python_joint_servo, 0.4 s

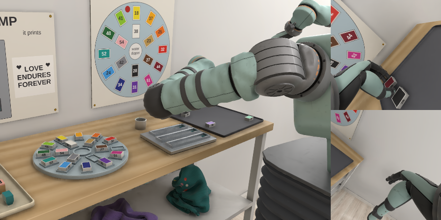R joints 84 91 -52 124 -130 90 -148, 506 -269 1009, 0 0 -100, 100 0 0, 81, tips 13 -10 103, 18 89 104, 3 90 105. L joints 66 39 -50 100 62 -108 105, 600 111 821, 5 1 -100, -99 -16 -5, 25, tips 12 -20 105, 18 -58 105, 3 -58 105. Torso joints 167. Base. Camera -345 805 1199, 79 -53 -31, -55 -84 5
right.servo_j([1.473, 1.583, -0.906, 2.171, -2.275, 1.575, -2.578])
right.gripper.move(0.081)
right.move_thumb(0.013, -0.010, 0.103)
right.move_index(0.018, 0.089, 0.104)
right.move_middle(0.003, 0.090, 0.105)
left.servo_j([1.158, 0.673, -0.877, 1.739, 1.074, -1.878, 1.831])
left.gripper.move(0.025)
left.move_thumb(0.012, -0.020, 0.105)
left.move_index(0.018, -0.058, 0.105)
left.move_middle(0.003, -0.058, 0.105)
torso.move(0.167)
base.move(0.000, 0.000, 0.000)

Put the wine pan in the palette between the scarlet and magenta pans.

left.servo_j([1.154, 0.671, -0.880, 1.736, 1.067, -1.871, 1.828])
left.gripper.move(0.012)
left.move_thumb(0.012, -0.026, 0.105)
left.move_index(0.018, -0.052, 0.105)
left.move_middle(0.003, -0.054, 0.105)
